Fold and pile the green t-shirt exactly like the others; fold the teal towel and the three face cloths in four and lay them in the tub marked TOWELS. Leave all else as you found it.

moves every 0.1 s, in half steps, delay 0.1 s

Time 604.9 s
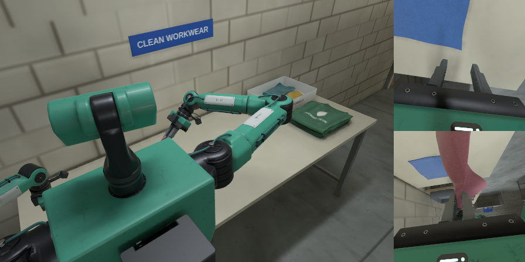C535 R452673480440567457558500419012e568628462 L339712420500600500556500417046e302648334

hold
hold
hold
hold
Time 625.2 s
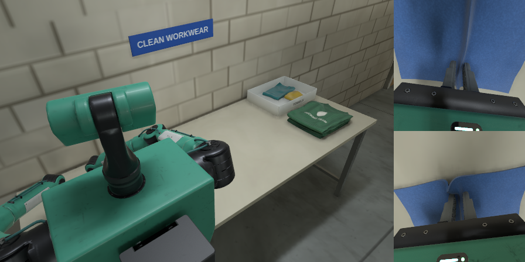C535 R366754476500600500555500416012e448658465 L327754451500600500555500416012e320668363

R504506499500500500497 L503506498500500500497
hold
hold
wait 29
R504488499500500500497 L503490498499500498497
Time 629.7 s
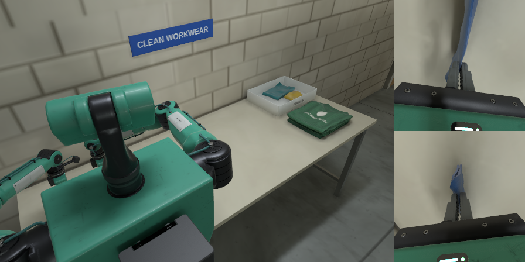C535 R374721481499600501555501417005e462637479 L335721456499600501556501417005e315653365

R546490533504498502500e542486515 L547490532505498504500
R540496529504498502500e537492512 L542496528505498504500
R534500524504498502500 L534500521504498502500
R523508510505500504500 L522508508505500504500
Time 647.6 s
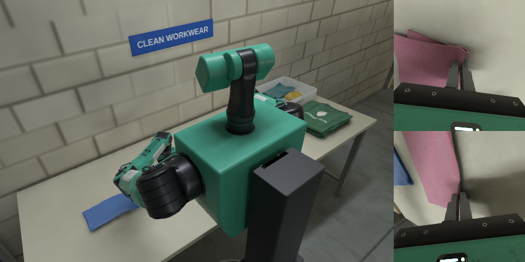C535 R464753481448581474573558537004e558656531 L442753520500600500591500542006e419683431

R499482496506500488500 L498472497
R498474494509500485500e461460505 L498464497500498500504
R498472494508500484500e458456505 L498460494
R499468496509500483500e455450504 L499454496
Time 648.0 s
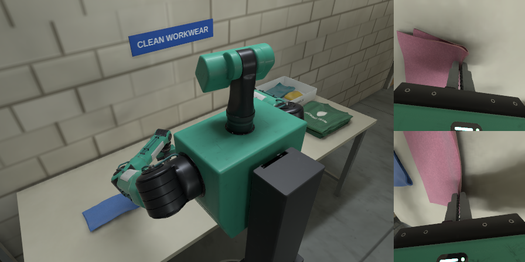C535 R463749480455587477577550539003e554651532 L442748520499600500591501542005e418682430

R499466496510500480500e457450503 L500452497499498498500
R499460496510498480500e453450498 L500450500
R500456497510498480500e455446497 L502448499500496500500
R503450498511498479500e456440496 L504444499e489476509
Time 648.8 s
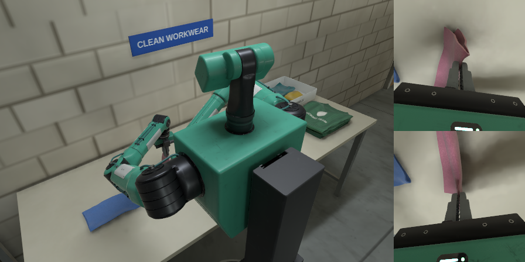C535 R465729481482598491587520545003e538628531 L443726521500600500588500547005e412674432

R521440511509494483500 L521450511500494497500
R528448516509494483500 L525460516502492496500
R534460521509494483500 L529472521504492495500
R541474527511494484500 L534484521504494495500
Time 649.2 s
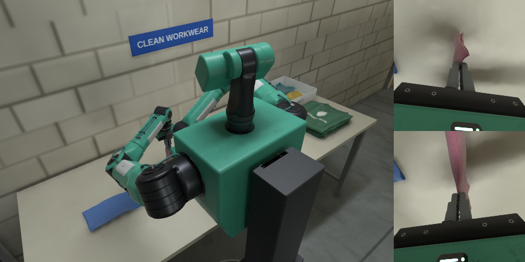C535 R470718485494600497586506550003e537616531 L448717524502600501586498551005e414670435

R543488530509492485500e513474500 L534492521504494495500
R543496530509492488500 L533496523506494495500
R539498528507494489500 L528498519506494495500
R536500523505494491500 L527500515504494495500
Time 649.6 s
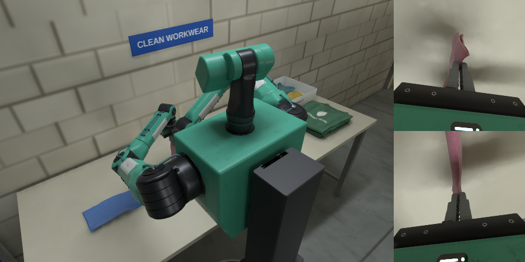C535 R480715492505600503583494555003e541609531 L455715530506600505583492555005e420670440

R529500518505496494500 L521500511502496496500
R517500509504498495500 L512498506503498498500
R507498502
hold
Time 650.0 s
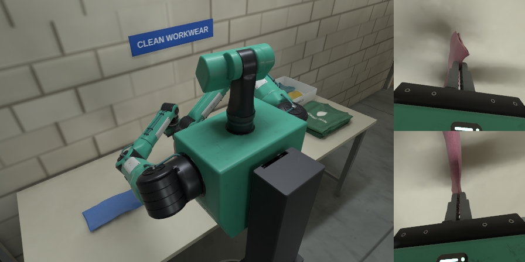C535 R484715495508600505582490557003e543608532 L458715532508599506582490556005e422671441

hold
L500498497
hold
hold
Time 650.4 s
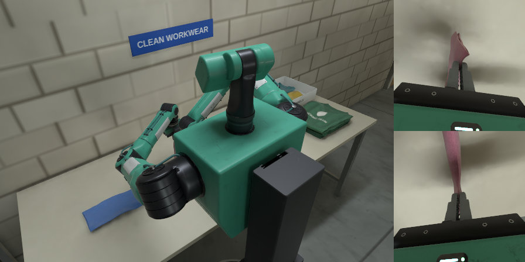C535 R484715495509599506582490556003e543608532 L458715532508599506582490556005e422671441

L500498497
hold
hold
hold
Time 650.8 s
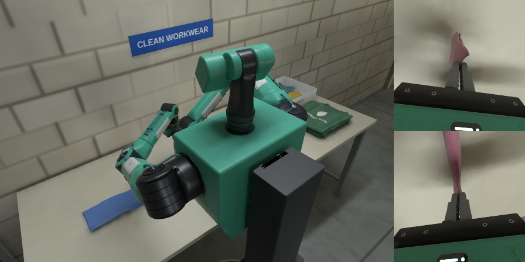C535 R484715495508599506582490556003e543608532 L458715532508599506582490556005e422671441

hold
hold
hold
R496508495503500498500 L498506497502500496500
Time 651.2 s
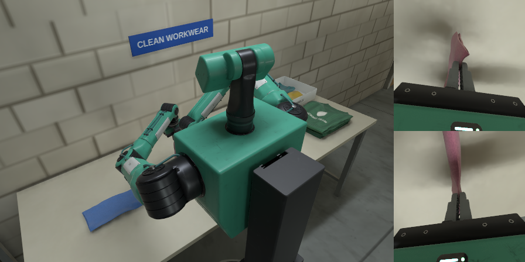C535 R484715495508599506582490556003e543608532 L458715532508599506582490556005e422671441

R494516492505500494500 L495514494505498494500
R487520487507500492500 L487520487505498491500
R481520482507500492500 L481520485507500489500
R476522478507500492500 L474522480507500492500e474516470
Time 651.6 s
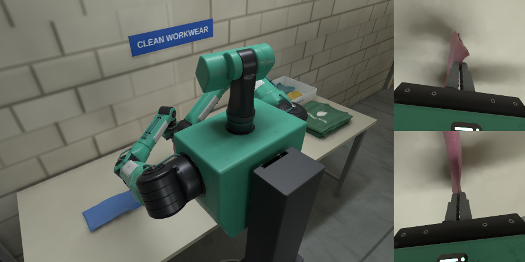C535 R482719493513599509582485556003e538610530 L457719531513599509581484556005e420674438

R473522475505498491500 L473522475507500492500
R469524473507500489500 L469524473505500491500
R468528472508500491500 L469526473507500489500
R467528470508500491500 L468526475508500491500
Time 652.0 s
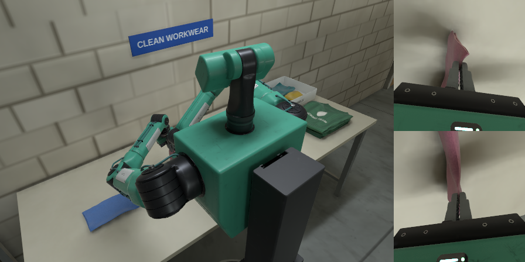C535 R476724489520597514580476555003e525615526 L450724526519597513580477555005e414678430

R468528472507500489500 L466530473507500489500
R468530472507500489500 L466530473509500488500
R468532472507500489500 L466530473509500488500
R467532470507500489500 L465532471509500488500
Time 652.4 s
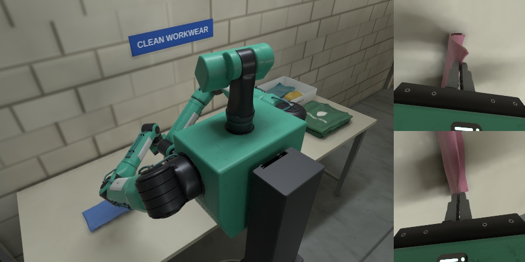C535 R468731484527594519578467554003e512621519 L443731521527594519578467554005e408684420

R468532472508500491500 L466532473509500488500
R470534475510500490500e454548457 L469532473509500488500
R472532476509500488500e465564461 L472532476510500490500
R472532476507500489500e477572467 L473530478508500491500
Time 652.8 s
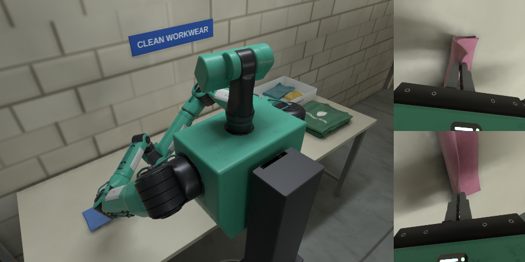C535 R461739478535590525575457551003e500630509 L435738515535590525574457551005e405689410

R476530478508500491500e481572466 L474530480507500489500
R480530480508500491500e482568463 L477530480507500489500
R481528482508500491500e487566464 L479528483507500489500
R485526487508498491500e490562465 L482526483508500491500
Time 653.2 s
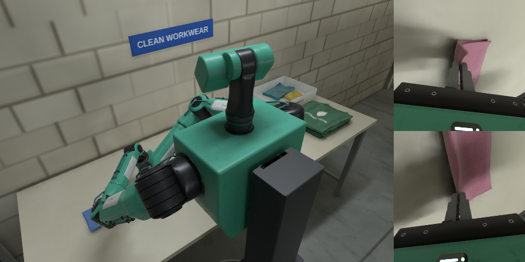C535 R455745474542586529571449548003e495645502 L429745511541586529571449549005e403693402

R487524487505498491500e494556466 L486522488508498491500
R490524490507500492500 L491522489507498492500
R494520492505500494500 L492518493505500494500
R498510497 L496510495
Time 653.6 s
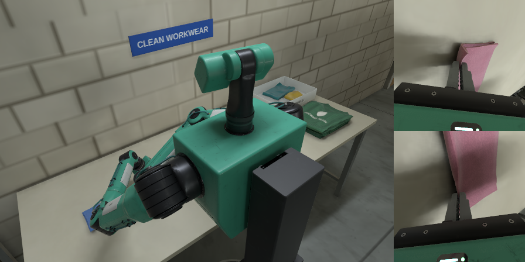C535 R451751471547582534567442546003e493656494 L426751509547582534567442546005e404696397

R502502499 L500504497
hold
hold
hold
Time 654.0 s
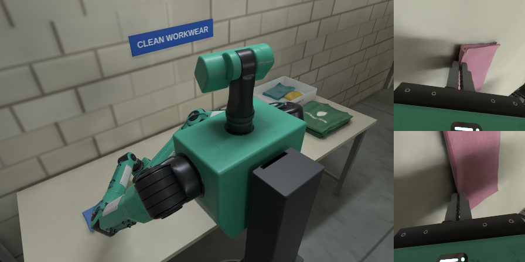C535 R451752471547581534567442546003e492658492 L425752508548581534567441546005e404696396

hold
hold
hold
R504500502
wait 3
R502496499500500500519 L503496500500500500517
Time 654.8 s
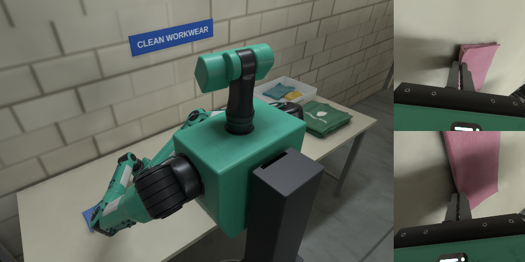C535 R451752472547581534567442546003e492658492 L425752508548581534567441546005e404696396

R502494499 L503494500
R503494500 L503492500
R504492499 L502492499
R500490497 L500490497
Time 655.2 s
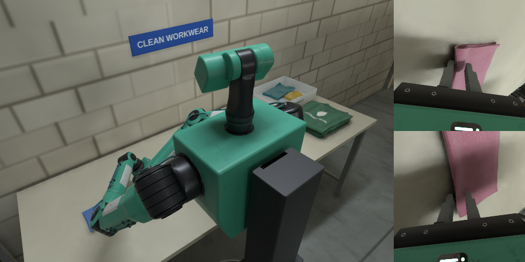C535 R451751472548581534567442546022e492657492 L425751508548581534567441546022e404696396

R496486495 L499486496
R493476491 L494476492
R490470490 L490470490
R492478493 L492478493
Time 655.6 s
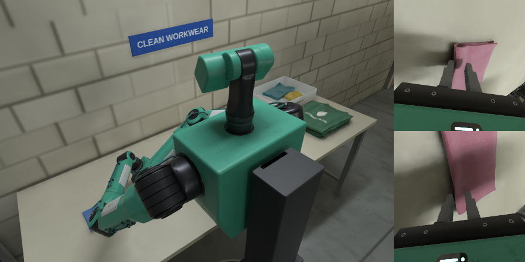C535 R450748470548581534567442546022e491655492 L424747507547581535567441546022e402695394

L498490497
hold
hold
hold
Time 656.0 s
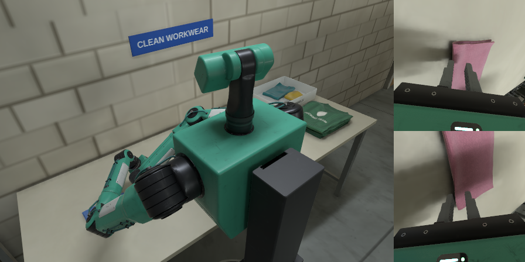C535 R449746470548581534567442546022e491654492 L423746507548581534567441546022e401695394

hold
R498478494500500500540 L499486496500500500540
R494460492501502502540 L497474492500500500540e486488498
R494454495501506504540 L494468492498500501540
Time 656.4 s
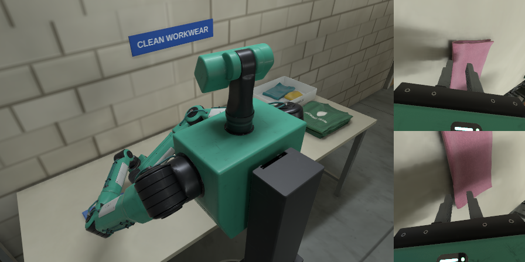C535 R448743469548581534567441546039e491654492 L422744506548581534567441546037e401694394

R497460502499512508500 L490468490498500501521
R502470509498516514500 L485470487498500504500
R506478511499518516500 L482474481496500505500
R508484514499522516500 L482478476493500508500
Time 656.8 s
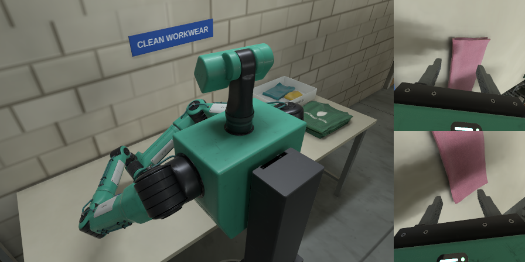C535 R447736470544585530575447540068e492648497 L419738504546582533568443547068e397691392

R509486515498524517500 L476484473493500511500
R512486519498524520500 L475486471493502511500
R512488519498524520500 L472488471492500509500
R512490521498526520500 L472488471493500511500
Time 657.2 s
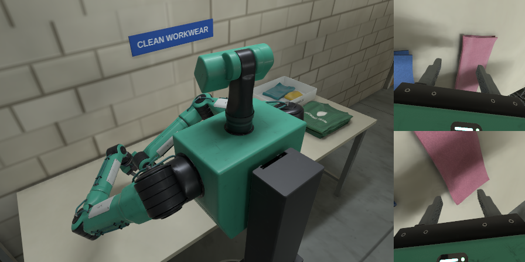C535 R449733473536591522587459526068e499646505 L414735498540587529571450549068e393688389

R512492521498528520500 L473492468491500512500
R512492521500528520500 L471492466491500512500
R511494524500530520500 L470494465490500513500
R508496524499532518500 L470494465490502513500
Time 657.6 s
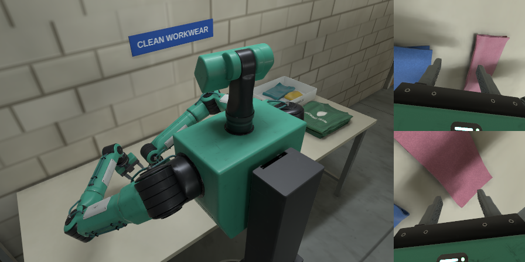C535 R451732478526595515596473507068e508644514 L407733491533592524575460552068e389685385

R508498524498532517500 L470494465490500513500
R507500525499534516500 L469494466491500512500
R507504525500534513500 L470494465491500512500
R504506525499534511500 L469496463490500513500
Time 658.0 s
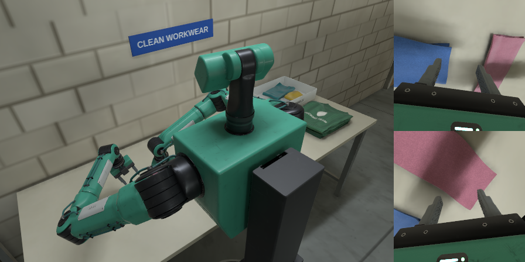C535 R452732483517598509597485483068e517644520 L400733484524596517579470554068e386682381

R503506523499534511500 L469500463490500513500
R501508524499534511500 L472502464491500512500
R501510524499534508500 L473502465493500511500e486484485
R501510524499534508500 L472504464493500511500
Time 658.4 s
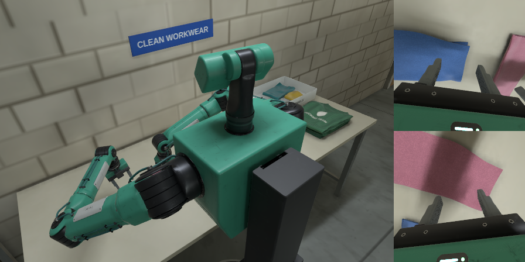C535 R452734488510599504591492459068e524647523 L393733476515598511581481556068e383679377

R502510522499532508500 L473506465493500511500
R500510520499530506500 L476508466493500511500
R500510520499528506500 L479510466492502509500
R500508520499528506500 L480512468493500508500
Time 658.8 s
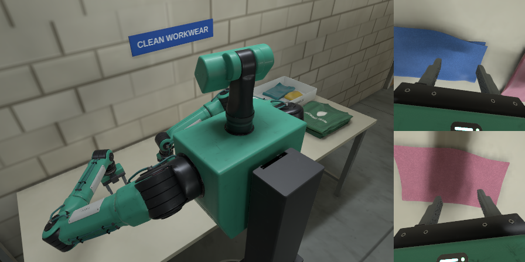C535 R452736493506600502579496439068e529649525 L387735469508600506582490557068e381677372

R501508517499526506500 L481512472495500506500
R499508516499524506500 L482512473495500506500
R501508514499522506500 L483510475495500506500
R501506514499520506500 L487510477496500505500
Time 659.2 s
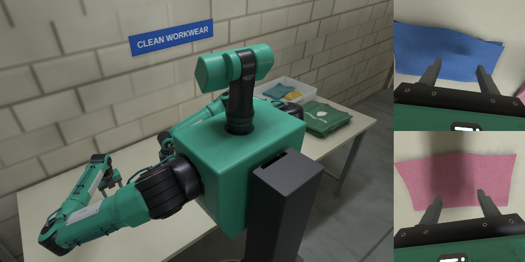C535 R451739497502600501566499425068e532652525 L382738463503600502582497557068e380676369

R501504512500516503500 L490508480496500505500
R502502506500510503500 L495504486498500504500
hold
R503500500500500500500
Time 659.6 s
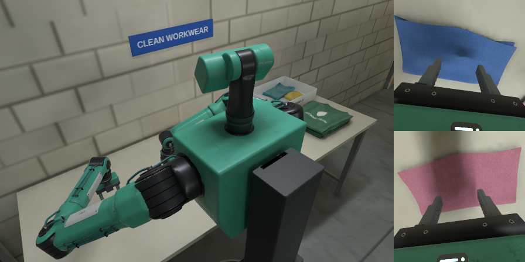C535 R451740499500600500558500419068e534653526 L380740459500600500582500557068e380675366

L503496500
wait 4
L503498500
hold
hold
R504516499 L501514494
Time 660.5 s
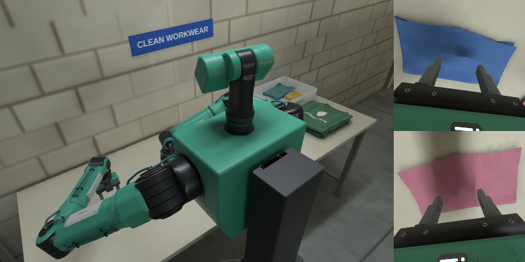C535 R451740499500600500558500419068e534653526 L380740460500600500582500557068e380675366

R506532501 L499532488
R506540501 L499540486500502500500
R503538500 L500538490
R504538499 L501534492
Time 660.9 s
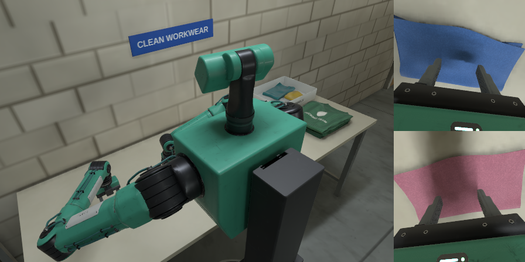C535 R452746499500600500558500419068e534656525 L379746458500600500582500557068e381677365

R503534500 L501532494
R503524500 L502524499
R503516500 L503516500
R503510500 L503508500
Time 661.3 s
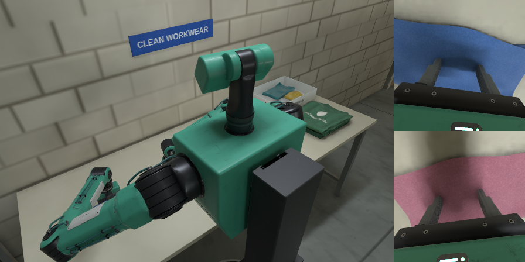C535 R452753499500600500559500419068e533660523 L379753457500600500583500556068e382679365

L504506499
R503506500
hold
hold
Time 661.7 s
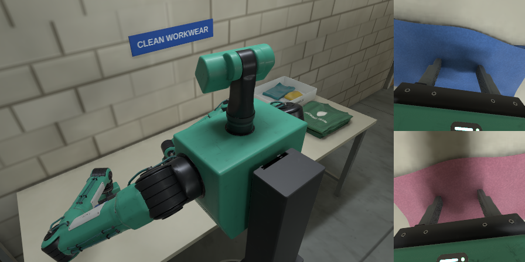C535 R452754499500600500559500419068e533661522 L379754457500600500583500556068e383680365

R503504500500500500497 L503506500500500500497
hold
R503504500500500500497 L503504498500500500497
hold
R504504499500500500497 L502506499498500501497
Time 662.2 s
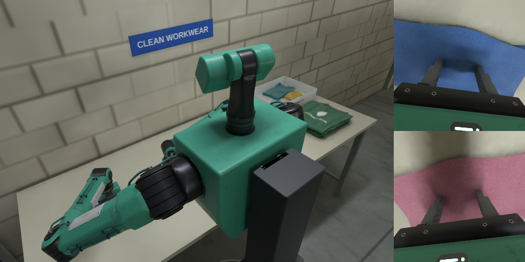C535 R452754499500600500558500419063e533661522 L379754457500600501583500556063e383680365

hold
R504504499500500500497 L503504498500500500497
hold
R503504500500500500497 L503506498499500498497
